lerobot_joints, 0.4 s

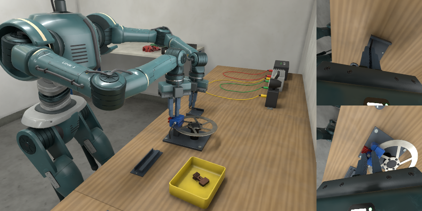R joints 75 9 -78 85 -106 98 128, 452 22 94, 0 0 -100, 82 58 0, 13. L joints 82 48 -96 91 -90 80 -50, 478 250 41, -8 -4 -100, 100 -4 -8, 3. Torso joints 388. Base. Camera 658 -777 476, -29 87 -39, 95 32 0
{"right_j1.pos": 74.7, "right_j2.pos": 8.9, "right_j3.pos": -78.0, "right_j4.pos": 85.3, "right_j5.pos": -106.2, "right_j6.pos": 98.1, "right_j7.pos": 128.3, "right_grip.pos": 12, "left_j1.pos": 82.4, "left_j2.pos": 48.3, "left_j3.pos": -96.3, "left_j4.pos": 91.1, "left_j5.pos": -90.3, "left_j6.pos": 79.8, "left_j7.pos": -49.6, "left_grip.pos": 3, "t1.pos": 387.9, "forward.pos": 0.0, "left.pos": 0.0, "turn_left.pos": 0.0}

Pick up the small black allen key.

{"right_j1.pos": 77.6, "right_j2.pos": 9.3, "right_j3.pos": -81.7, "right_j4.pos": 85.1, "right_j5.pos": -102.8, "right_j6.pos": 95.3, "right_j7.pos": 78.3, "right_grip.pos": 12, "left_j1.pos": 81.1, "left_j2.pos": 49.3, "left_j3.pos": -92.3, "left_j4.pos": 88.1, "left_j5.pos": -76.4, "left_j6.pos": 81.4, "left_j7.pos": -44.3, "left_grip.pos": 0, "t1.pos": 388.0, "forward.pos": -0.1, "left.pos": 0.0, "turn_left.pos": 0.0}
